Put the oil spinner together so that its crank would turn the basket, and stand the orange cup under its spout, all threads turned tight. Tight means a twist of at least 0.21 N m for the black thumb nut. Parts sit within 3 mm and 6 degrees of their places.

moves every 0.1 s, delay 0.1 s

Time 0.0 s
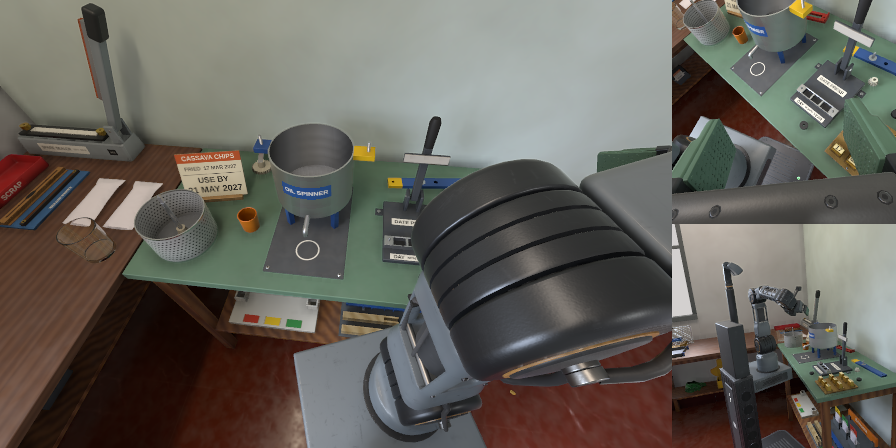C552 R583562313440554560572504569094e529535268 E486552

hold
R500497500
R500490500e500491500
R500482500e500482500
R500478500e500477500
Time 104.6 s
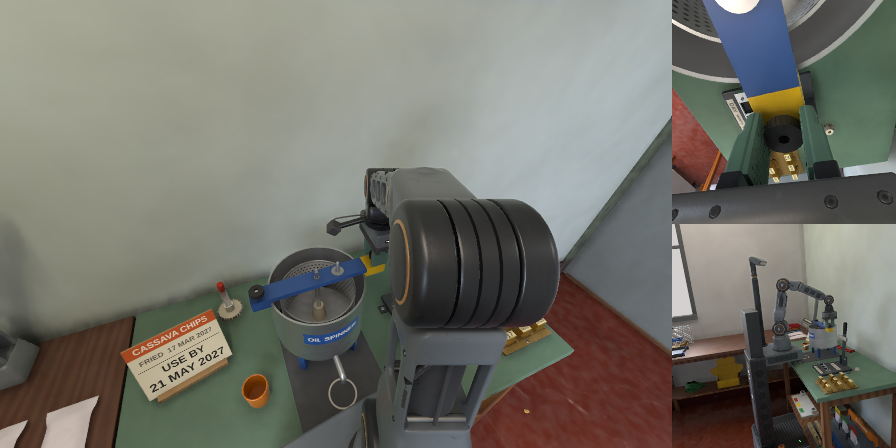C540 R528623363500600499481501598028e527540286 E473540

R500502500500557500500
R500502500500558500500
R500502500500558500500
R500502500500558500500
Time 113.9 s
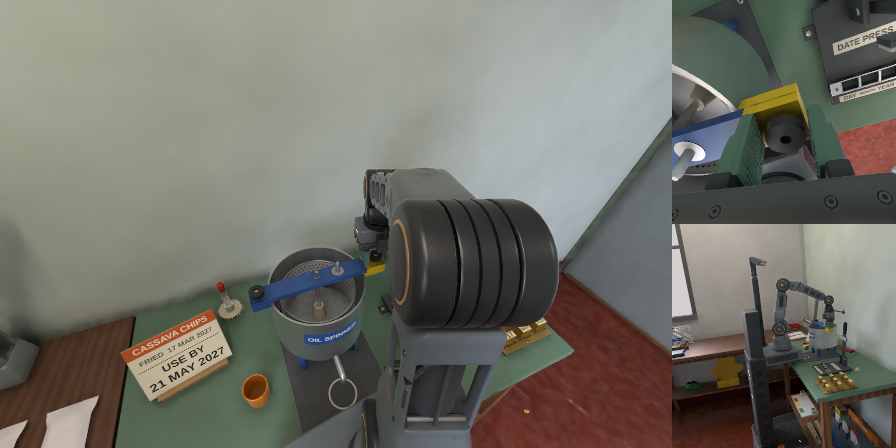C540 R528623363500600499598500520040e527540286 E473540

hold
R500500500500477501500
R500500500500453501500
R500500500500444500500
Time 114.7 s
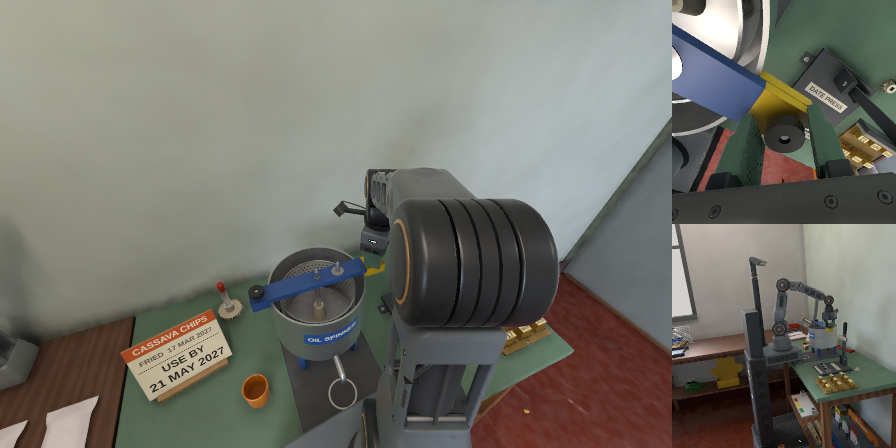C540 R528623363500600499530501595040e527540286 E473540

R500500500500443500500
R500500500500443500500
R500500500500443500500
R500500500500443500500
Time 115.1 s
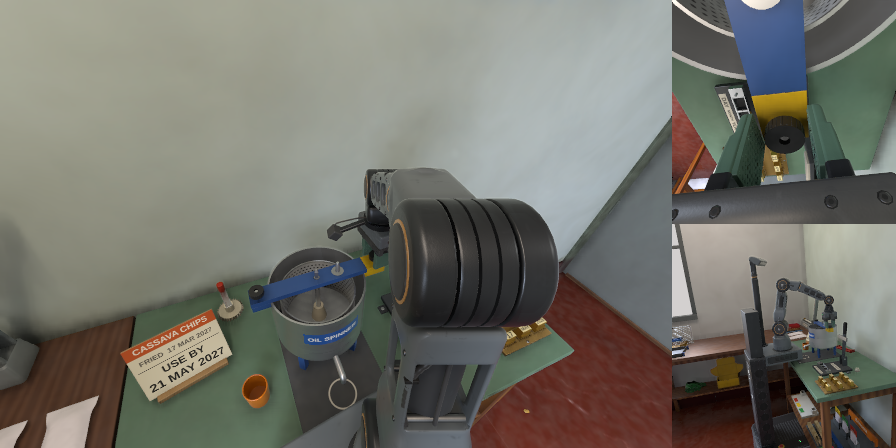C540 R528623363500600499441501580040e527540286 E473540

R500500500500443500500
R500500500500443500500
R500500500500443500500
R500500500500443500500
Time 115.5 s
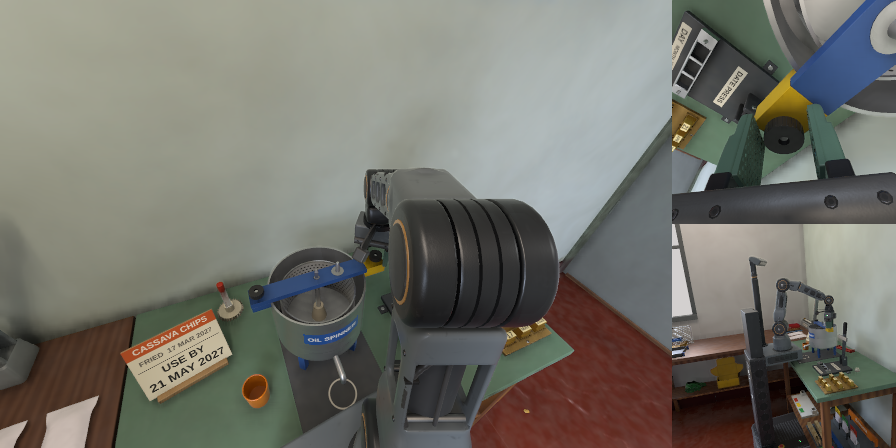C540 R528623363500600499402500520040e527540286 E473540

R500500500500444500500
R500500500500444500500
R500500500500443500500
R500500500500443500500
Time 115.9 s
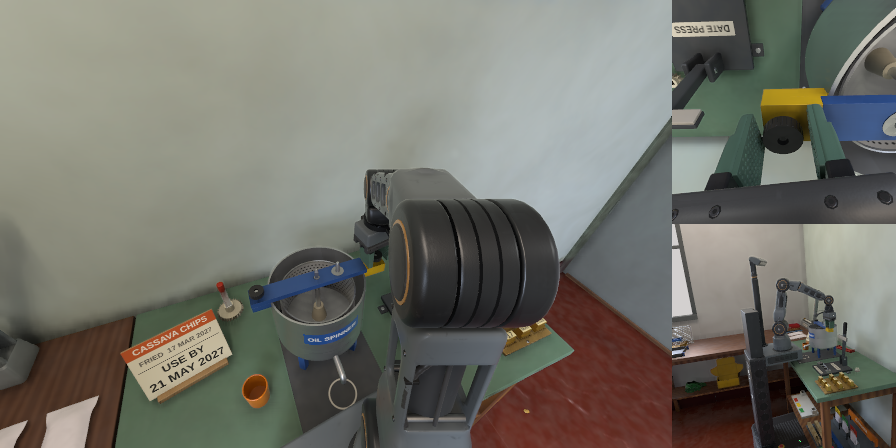C540 R528623363500600500419500441040e527540286 E473540

R500500500500443500500
R500500500500443500500
R500500500500443500500
R500499501500443500500
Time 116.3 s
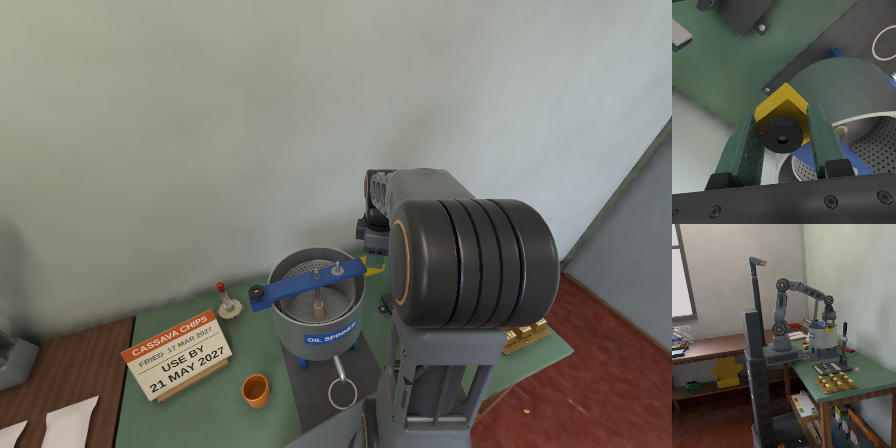C540 R528623363500600500490500401040e527540286 E473540

R500499501500443500500
R500500500500443500500
R500500499500443500500
R500500500500443500500
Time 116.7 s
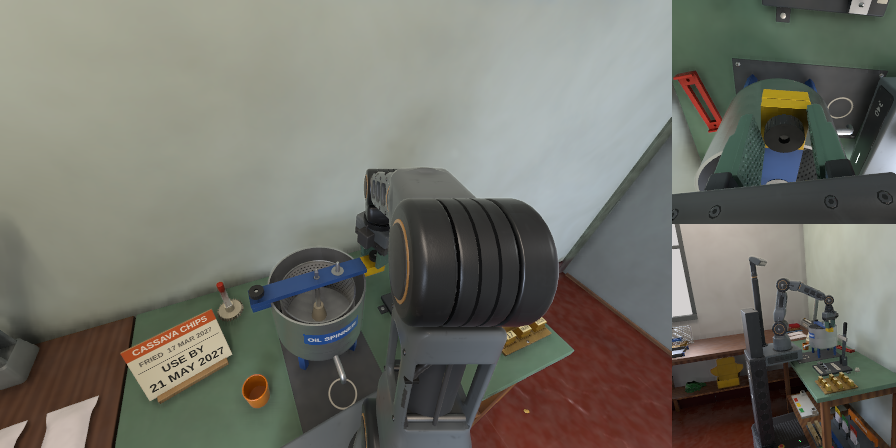C540 R528623363500600499567499426040e527540286 E473540

R500500500500447500500
R500500500500467500500
R500500500500488500500
R500500500500498500500
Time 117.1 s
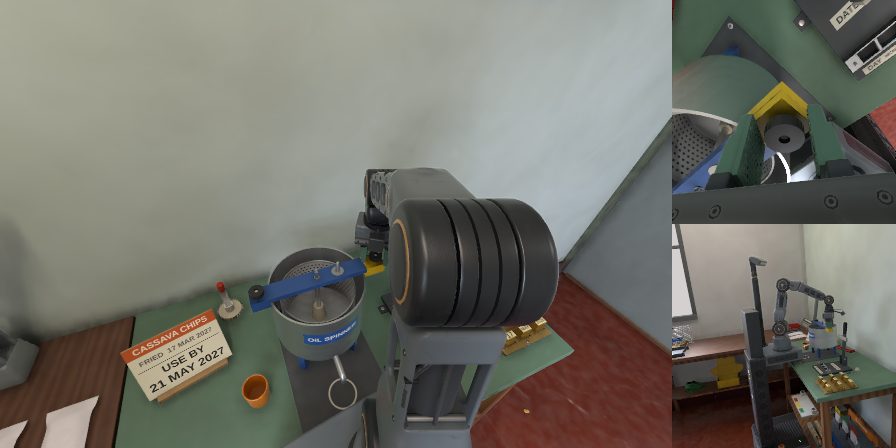C540 R528623363500600499597500478040e527540286 E473540

R500500500500500500460
hold
hold
hold
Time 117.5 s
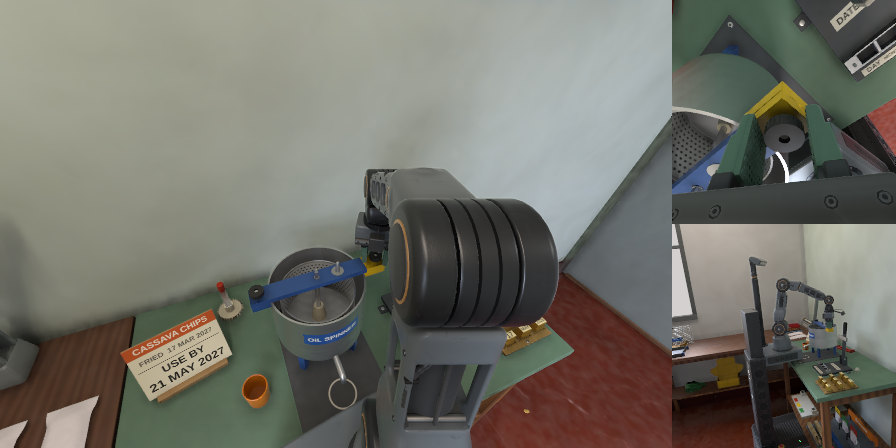C540 R528623363500600499598500478033e527540286 E473540

hold
hold
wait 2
R500500500500523500500
R500500500500546500500
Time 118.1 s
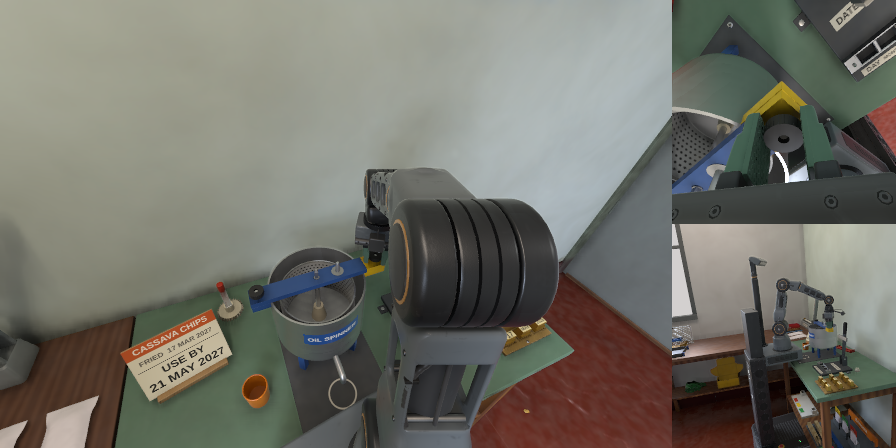C540 R528623363500600499597500475029e527540286 E473540

R500500500500556500500
R500500500500557500500
R500500500500557500500
R500500500500557500500
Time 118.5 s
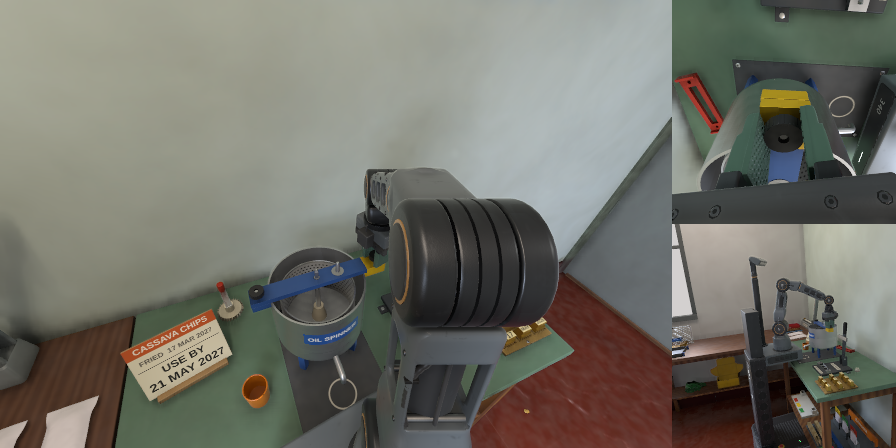C540 R528623363500600499548499412029e527540286 E473540

R500500500500557500500
R500500500500557500500
R500500500500557500500
R500500500500557500500
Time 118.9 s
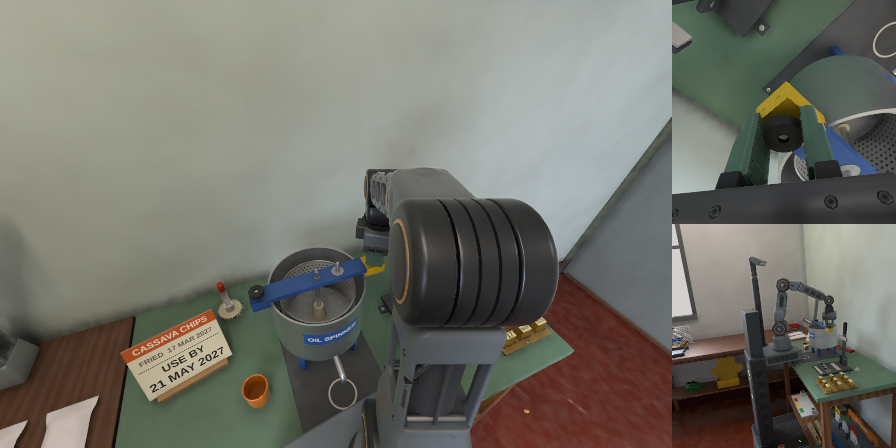C540 R528623363500600499467499406029e527540286 E473540

R500500499500557500500
R500500499500557500500
R500500499500557500500
R500500499499557500500
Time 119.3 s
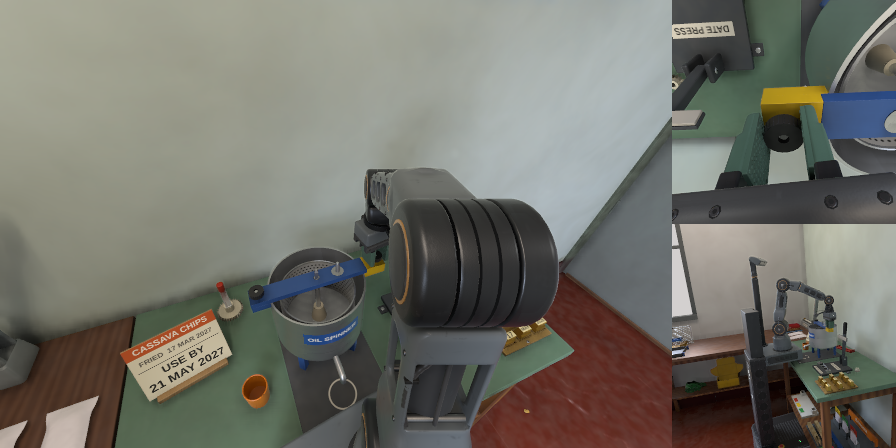C540 R528623363500600500408500461029e527540285 E473540

R500500499499557500500
R500500499499557500500
R500499499500557500500
R499499499500557500500
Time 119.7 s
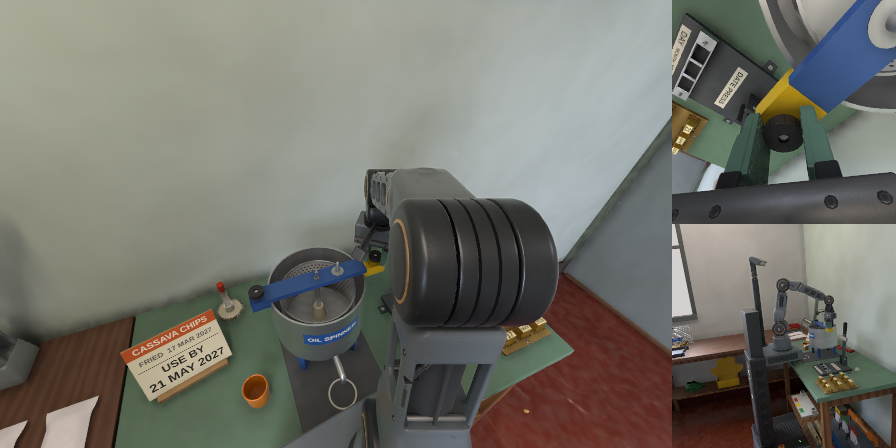C540 R528623363500600500409500543029e527540286 E473540

R499499499499557500500
R499499499499557500500
R499499499500557500500
R499499499500557500500
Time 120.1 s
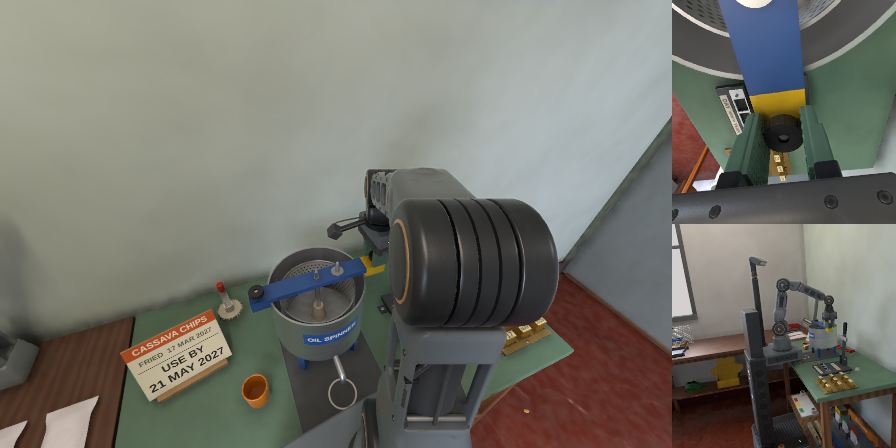C540 R528623363500600500481500598029e527540285 E473540

R499499500500557500500
R499499500500557500500
R499499500500557500500
R499499500500556500500
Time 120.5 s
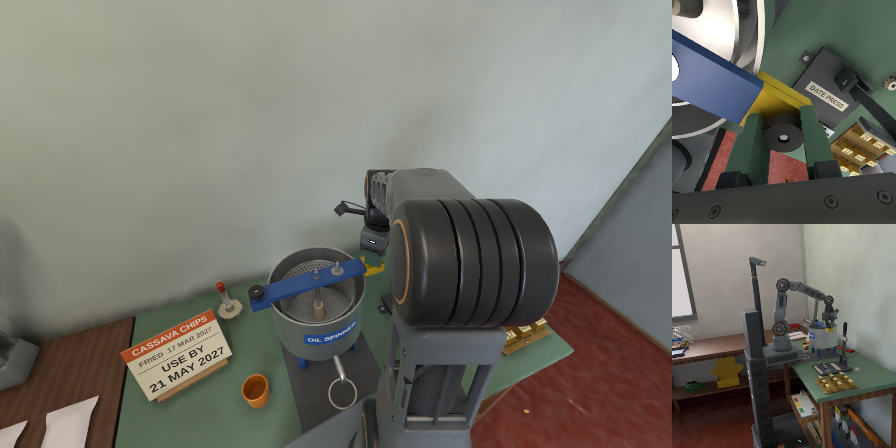C540 R528623363500600500552500586029e527540286 E473540

R499499500500557500500
R499499500500553500500
R499499500500534500500
hold
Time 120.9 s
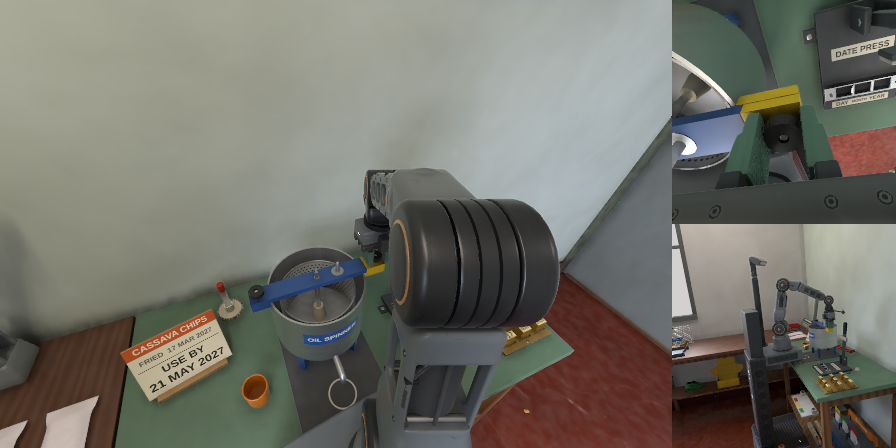C540 R528623363500600500597500525029e527540286 E473540

hold
hold
R499499500500500500510
hold
hold
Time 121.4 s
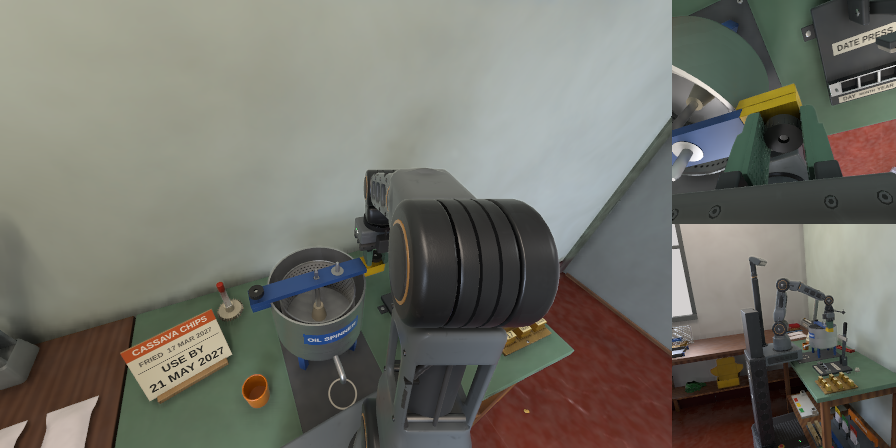C540 R528623363500600500598500521029e527540286 E473540

hold
hold
hold
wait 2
R501500500500482500500
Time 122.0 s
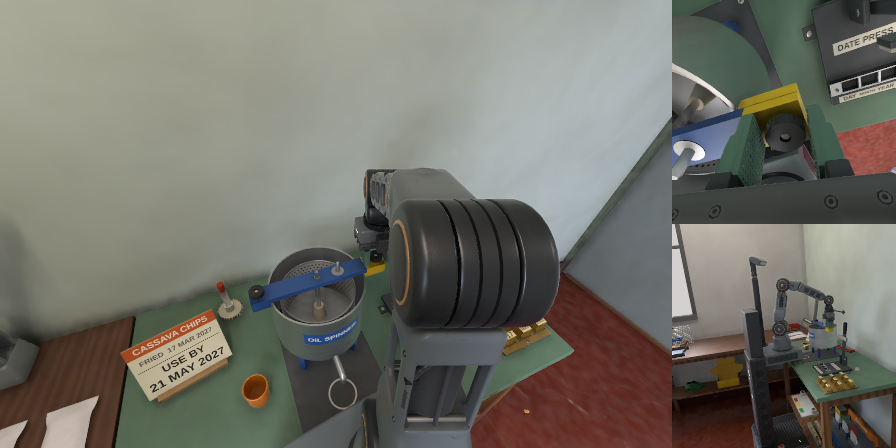C540 R528623363500600500598500521039e527540285 E473540

R500500500500464500500
R500500500500457500500
R500500500500456500500
R500500500500456500500
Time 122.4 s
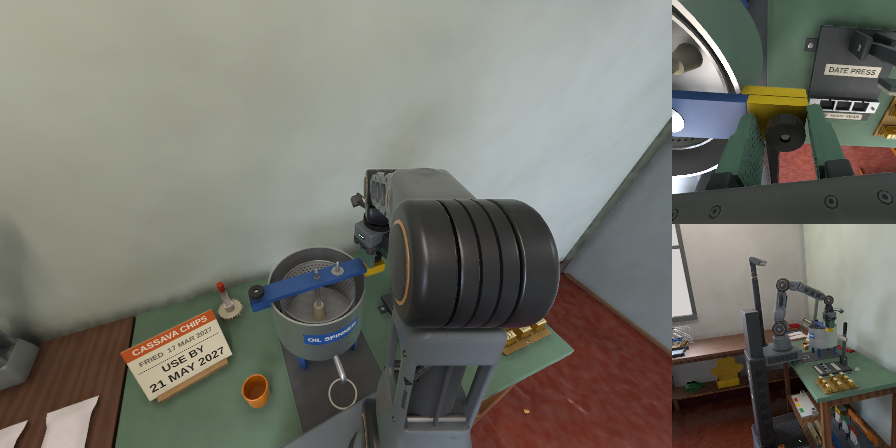C540 R528623363500600500571500571039e527540285 E473540

R500500500500459500500
R500500500499474500500
R500500500499490500500
hold
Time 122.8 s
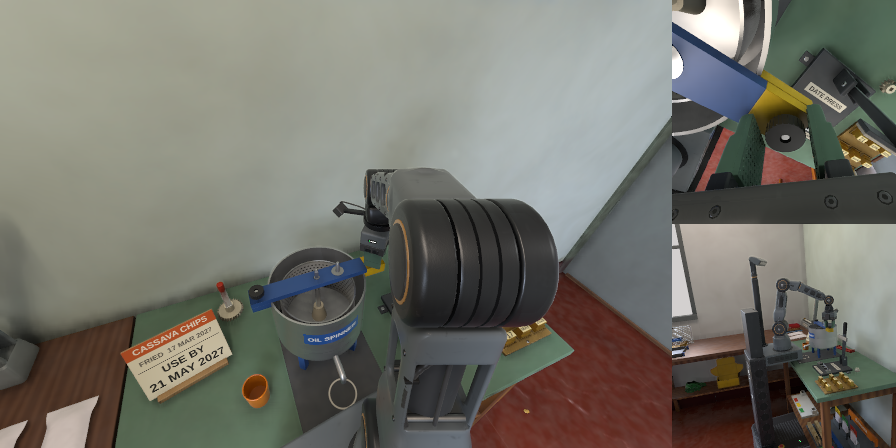C540 R528623363500600499538501592039e527540286 E473540

R500500500500500500461
hold
hold
hold
hold
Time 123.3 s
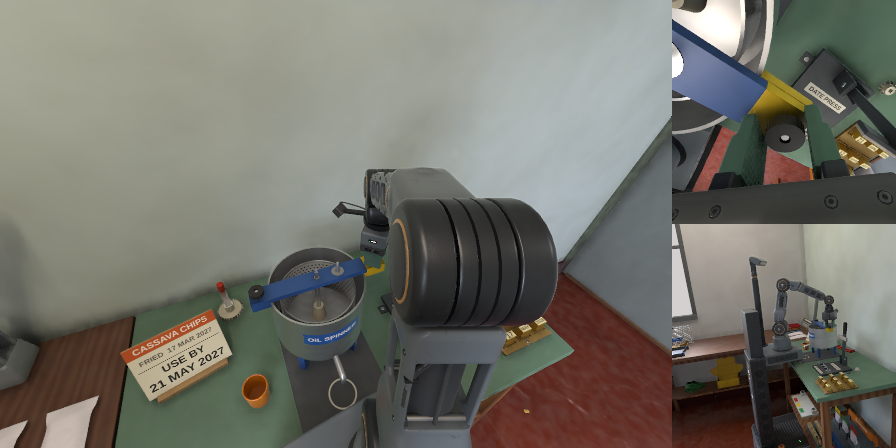C540 R528623363500600499538501593032e527540286 E473540

hold
hold
hold
R500500500500523500500
R500500500500543500500
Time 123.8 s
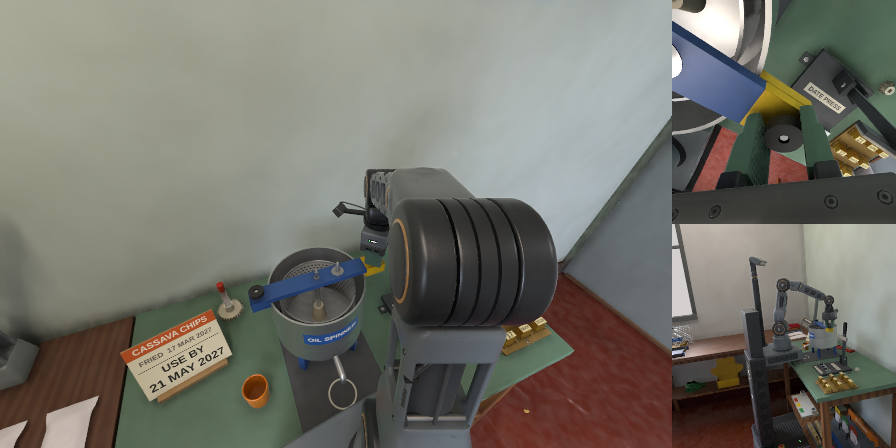C540 R528623363500600499541501591029e527540286 E473540

R500499500500534500500
hold
hold
hold
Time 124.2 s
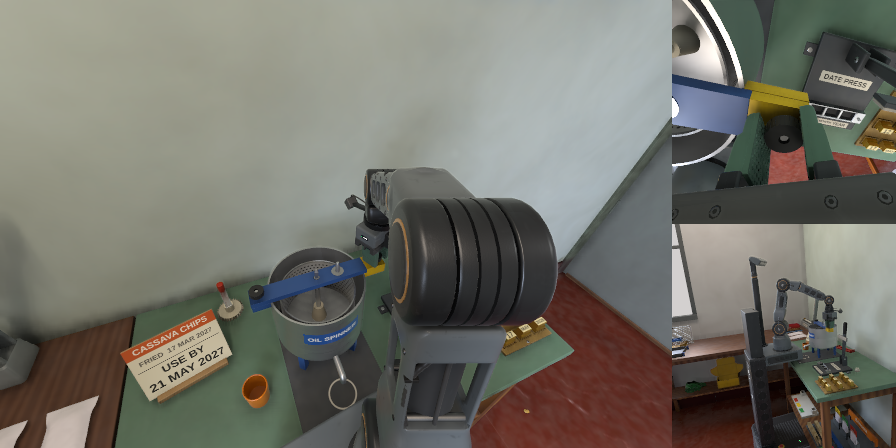C540 R528623363500600499571501571029e527540286 E473540

hold
R500499499500502500519
hold
hold
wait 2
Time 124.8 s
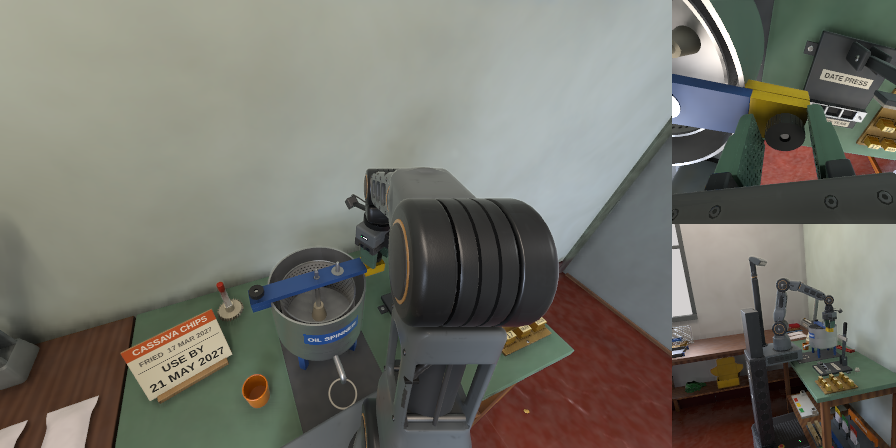C540 R528623363500600499572501570044e527540286 E473540

R500501501
hold
hold
hold
R500494500
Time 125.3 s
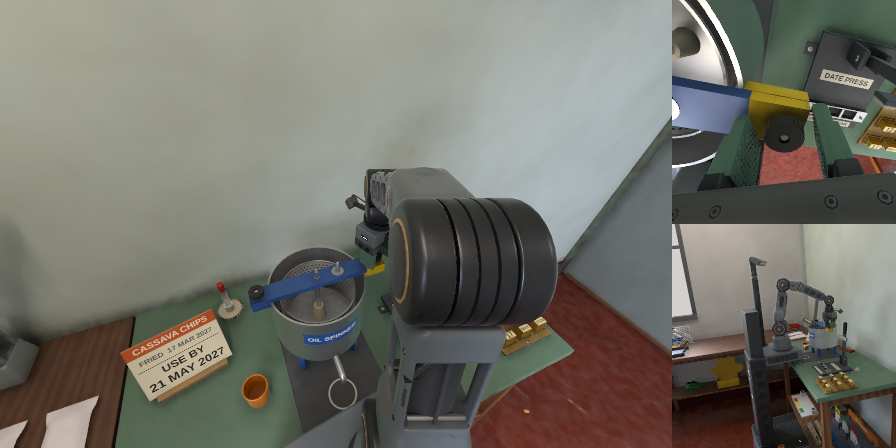C540 R528623363500600499572501569047e527540286 E473540

R500488500500500500497
R501484500501500501500
R504484500501501502500
R513485501503502504500
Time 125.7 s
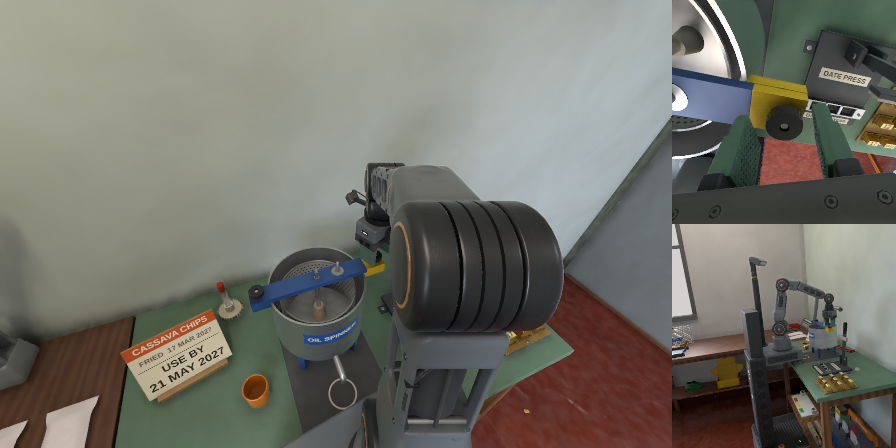C540 R528619363500600499572501569047e527540284 E473540

R522490501504504507500
R532499502507506510500
R538508503509508512500
R542517503510509512500
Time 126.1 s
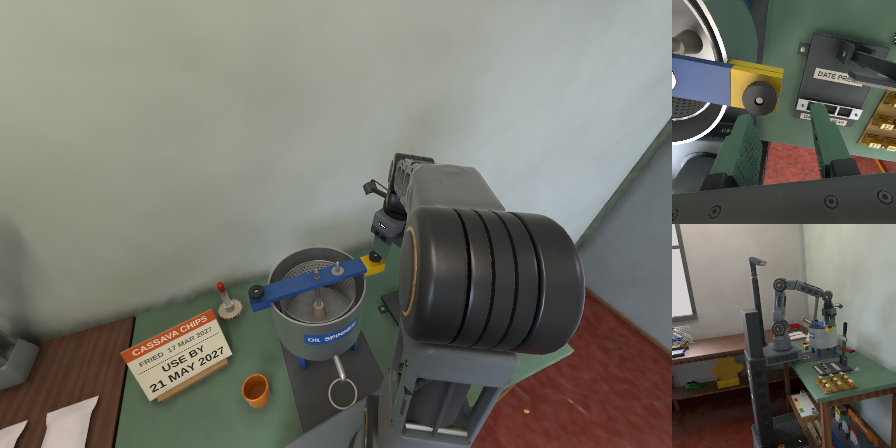C540 R537615364490599506576504565044e529539281 E473540

R542524504511509511500
R542529505512510510500
R541533506512510509500
R539536508512510507500
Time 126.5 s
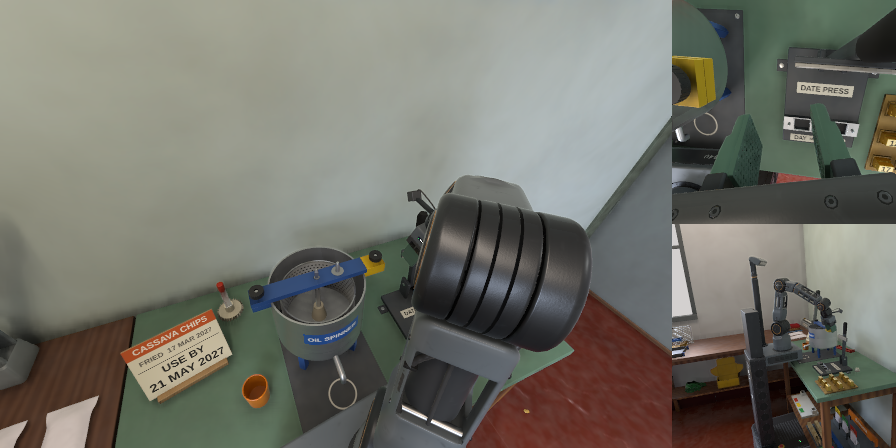C540 R554624365475594525583508555044e533540285 E473540

R537538511511511506500
R534539515511511504500
R531541520511510503500
R526541525510509502500
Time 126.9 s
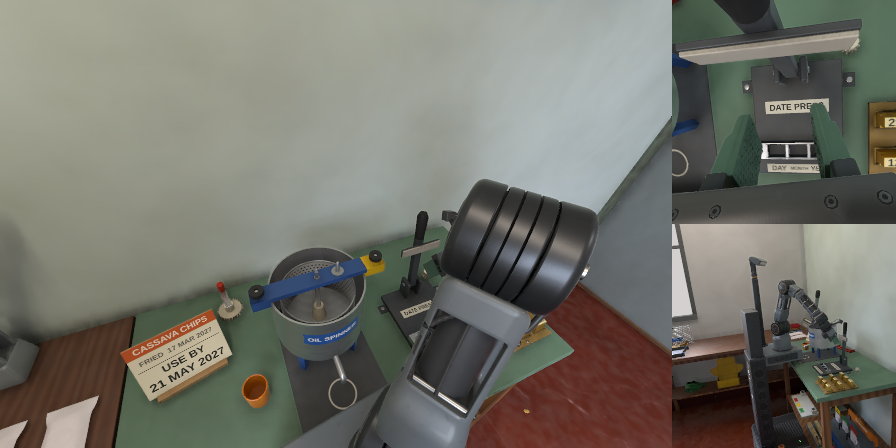C540 R570640370472585544590507543044e544544296 E473540

R521541530509508501500
R515540535509509500500
R509539538509509500500
R504534538507509499500
